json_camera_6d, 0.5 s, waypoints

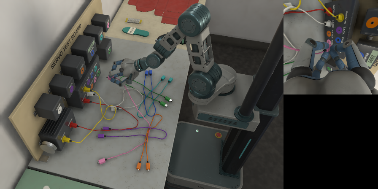R -149 -95 1366, -81 25 53, -25 -97 6, 9, tips 0 -20 155, 11 0 151, 0 8 150, -20 0 155. Base. Camera 1932, 1 -65 -76
{"arm": {"position": [-0.149, -0.095, 1.366], "rotation": [-0.522, 0.084, -0.849, -0.253, -0.966, 0.061], "gripper": 0.009, "thumb": [0.000, -0.020, 0.155], "index": [0.011, 0.000, 0.151], "middle": [0.000, 0.008, 0.150], "ring": [-0.020, 0.000, 0.155]}, "base": [0.000, 0.000, 0.000]}

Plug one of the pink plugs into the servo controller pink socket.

{"arm": {"position": [-0.191, -0.085, 1.439], "rotation": [-0.533, 0.053, -0.844, -0.173, -0.984, 0.048], "gripper": 0.000, "thumb": [0.000, 0.009, 0.135], "index": [-0.020, 0.000, 0.123], "middle": [0.000, -0.021, 0.123], "ring": [0.022, 0.000, 0.119]}, "base": [0.000, 0.000, 0.000]}
